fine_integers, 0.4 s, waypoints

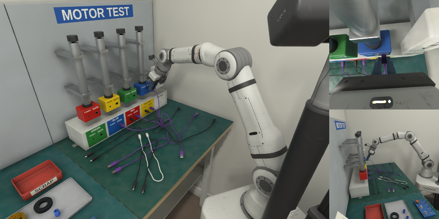R 733 243 178, 43 28 -86, 55 -84 0, 14. Base. Camera -269 484 616, 83 -26 -49, -30 -95 0
73319,24329,17783,-27718,-8234,-7613,1374,0,0,0

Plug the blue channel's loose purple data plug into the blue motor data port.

73333,24336,17755,-27728,-8226,-7603,2974,11,0,0
